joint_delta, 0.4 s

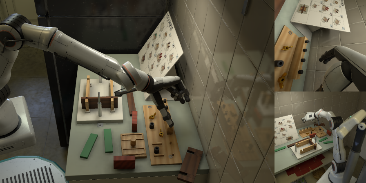R joints 37 23 87 48 40 -138, 728 -374 127, 43 -49 -76, 78 62 5, 130, tips 22 -10 177, 34 140 178, 9 143 178, -14 57 94, -30 55 84. Torso joints 404. Base. Camera 176 -1131 950, 34 70 -62, 91 -41 3

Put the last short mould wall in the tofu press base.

R493515463335452811465t500519500i500482500m500480500r500500500l500500500
